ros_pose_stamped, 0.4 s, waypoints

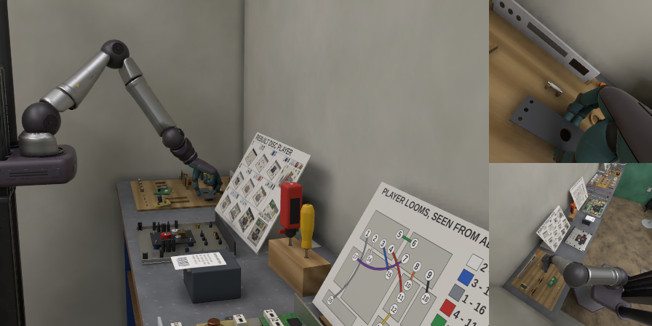R 602 79 851, 2 0 -100, 100 -1 2, 38, tips 15 19 124, 24 72 125, 7 72 125, -10 41 58, -21 41 52. Base. Camera 225 -1802 1368, 26 94 -21, 96 -26 1
pose: {position: {x: 0.6020, y: 0.0787, z: 0.8507}, orientation: {x: 0.711, y: 0.703, z: 0.007, w: 0.010}}
gripper: {position: 0.0377}
thumb: {thumb_x: 0.0154, thumb_y: 0.0193, thumb_z: 0.1244}
index: {index_x: 0.0235, index_y: 0.0719, index_z: 0.1253}
middle: {middle_x: 0.0066, middle_y: 0.0721, middle_z: 0.1250}
ring: {ring_x: -0.0096, ring_y: 0.0408, ring_z: 0.0577}
little: {little_x: -0.0215, little_y: 0.0408, little_z: 0.0523}
base: {forward: 0.0000, left: 0.0000, turn_left: 0.000}

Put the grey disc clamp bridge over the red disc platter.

pose: {position: {x: 0.5981, y: 0.0299, z: 0.9271}, orientation: {x: 0.711, y: 0.703, z: 0.007, w: 0.009}}
gripper: {position: 0.0230}
thumb: {thumb_x: 0.0161, thumb_y: 0.0294, thumb_z: 0.1227}
index: {index_x: 0.0229, index_y: 0.0661, index_z: 0.1243}
middle: {middle_x: 0.0064, middle_y: 0.0664, middle_z: 0.1234}
ring: {ring_x: -0.0106, ring_y: 0.0433, ring_z: 0.0554}
little: {little_x: -0.0213, little_y: 0.0412, little_z: 0.0514}
base: {forward: -0.0002, left: 0.0000, turn_left: -0.001}
